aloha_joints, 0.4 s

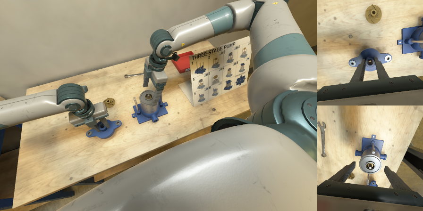R joints 89 50 -104 130 -99 66 -4, 464 -166 166, 2 24 -97, -100 10 0, 112. L joints 75 32 -97 125 70 -85 90, 441 101 91, 0 0 -100, -10 -100 0, 35. Torso joints 841. Base. Head -28 60. Camera 117 -32 689, 44 -24 -87, -47 -88 0
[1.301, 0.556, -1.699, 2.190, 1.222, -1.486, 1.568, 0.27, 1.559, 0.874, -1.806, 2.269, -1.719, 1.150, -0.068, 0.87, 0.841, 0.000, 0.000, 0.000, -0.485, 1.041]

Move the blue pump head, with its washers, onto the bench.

[1.221, 0.547, -1.747, 2.125, 1.120, -1.433, 1.540, 0.19, 1.412, 0.850, -1.873, 2.199, -1.902, 1.057, -0.067, 0.87, 0.842, 0.000, 0.000, 0.000, -0.484, 1.041]
